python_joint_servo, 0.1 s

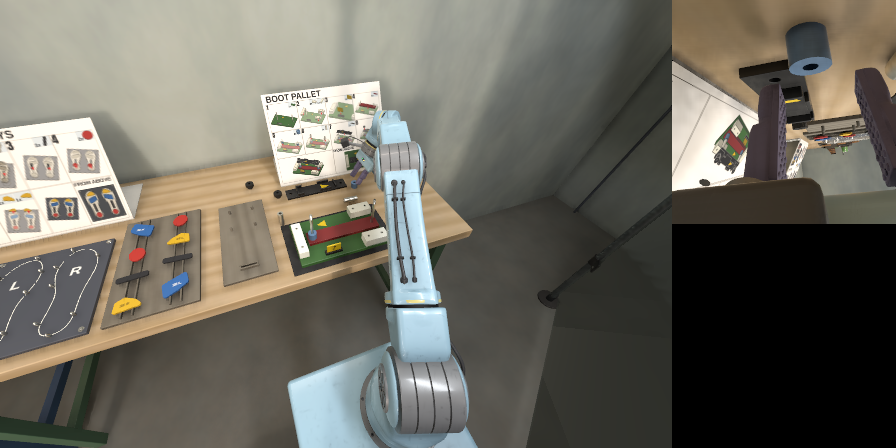R joints 19 62 -9 45 3 107 26, 708 -158 903, 0 52 -85, -100 0 0, 38. Torso joints 460. Camera 15 158 1448, 65 -23 -73, -34 -94 0
arm.servo_j([0.323, 1.090, -0.164, 0.789, 0.054, 1.861, 0.448])
arm.gripper.move(0.038)
torso.move(0.460)

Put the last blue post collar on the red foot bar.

arm.servo_j([0.320, 1.097, -0.162, 0.839, 0.086, 1.795, 0.449])
